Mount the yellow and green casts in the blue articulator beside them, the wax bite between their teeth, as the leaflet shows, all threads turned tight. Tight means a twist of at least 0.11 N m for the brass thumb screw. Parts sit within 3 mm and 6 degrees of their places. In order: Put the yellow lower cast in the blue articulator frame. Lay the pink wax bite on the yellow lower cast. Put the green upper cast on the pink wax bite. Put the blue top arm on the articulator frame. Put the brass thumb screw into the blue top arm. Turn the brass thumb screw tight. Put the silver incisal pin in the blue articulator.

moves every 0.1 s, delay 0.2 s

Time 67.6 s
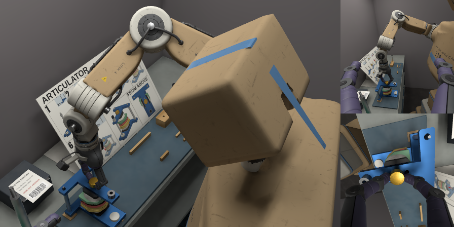C543 R451732424500600500433500575020t500481645i500518646e493630447 L439644345545507589589502455126t500575646i500426647e447672259

R501500500
R501501500500504500500
R502501501500523500500
R502501501500544500500
R501501501499556500500
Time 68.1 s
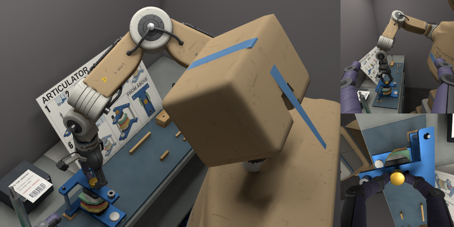C543 R451732424500600500437500578019t500482645i500518646e492630447 L439644345545507589589502455126t500575646i500426647e447672259

R501501501500558500500
R502501501500558500500
R502501500500558500500
R502501501500558500500
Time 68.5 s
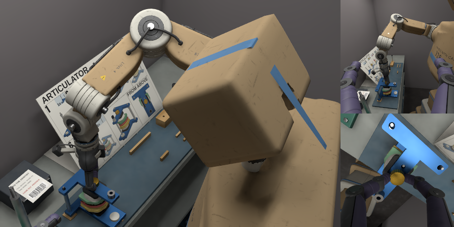C543 R451733424500600500511500599019t500482645i500518646e492634450 L439644345545507589589502455126t500575646i500426647e447672259

R502501501500559499500
R501501501500558499500
R502501501500559500500
R502501501500558500500e499508502
